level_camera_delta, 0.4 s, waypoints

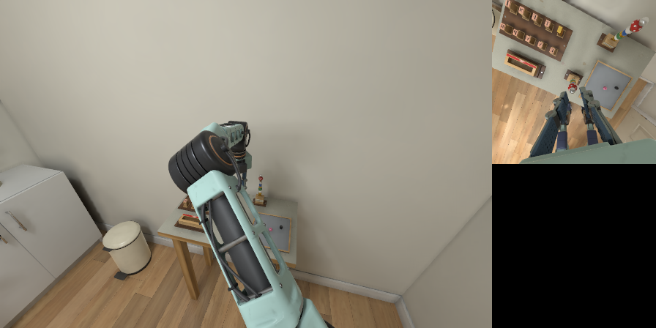R -33 521 628, -1 100 1, 90 0 44, 30. Base. Camera 754, 0 52 85, 100 0 0

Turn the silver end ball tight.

R519487477525489516519 B500500500
